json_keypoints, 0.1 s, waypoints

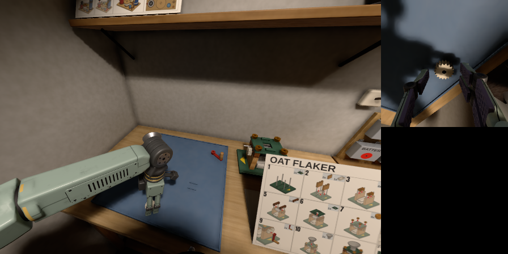R 487 155 47, -10 22 -97, -92 -39 0, 57. Base. Camera 245 1 550, 83 1 -56, 1 -100 0
{"arm": {"points": [498.9, 128.4, 163.5, 522.8, 169.9, 46.9, 451.8, 139.8, 47.2]}, "base": [0.0, 0.0, 0.000]}

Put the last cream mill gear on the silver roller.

{"arm": {"points": [497.9, 130.1, 157.5, 521.8, 172.1, 41.1, 451.5, 140.5, 40.8]}}
